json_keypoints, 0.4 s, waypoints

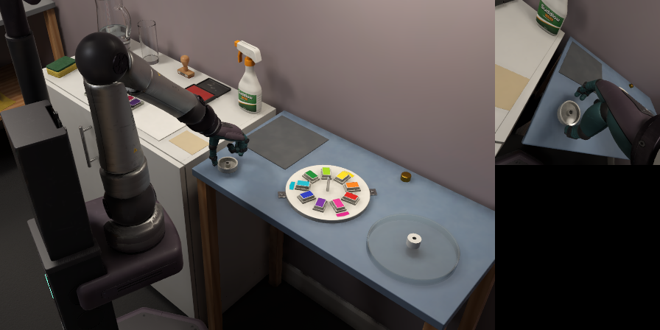R 391 157 39, 0 -1 -100, 99 12 0, 66, tips 15 6 124, 24 88 125, 7 88 125, -10 41 66, -21 39 59. Base. Camera -180 -966 1006, 39 68 -62, 87 -50 0
{"arm": {"points": [390.9, 157.7, 159.4, 348.3, 151.4, 39.3, 434.1, 161.6, 39.5], "thumb": [14.8, 6.2, 124.2], "index": [24.0, 87.7, 125.4], "middle": [6.7, 87.6, 125.1], "ring": [-9.5, 40.6, 66.3], "little": [-21.3, 38.7, 59.2]}, "base": [0.0, 0.0, 0.000]}

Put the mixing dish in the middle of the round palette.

{"arm": {"points": [391.7, 156.1, 137.7, 348.8, 150.7, 17.8, 434.3, 161.7, 17.7], "thumb": [14.9, 6.3, 124.2], "index": [23.9, 87.9, 125.3], "middle": [6.6, 87.0, 125.7], "ring": [-9.5, 40.6, 66.5], "little": [-21.1, 38.7, 59.2]}, "base": [-0.2, 0.2, 0.000]}
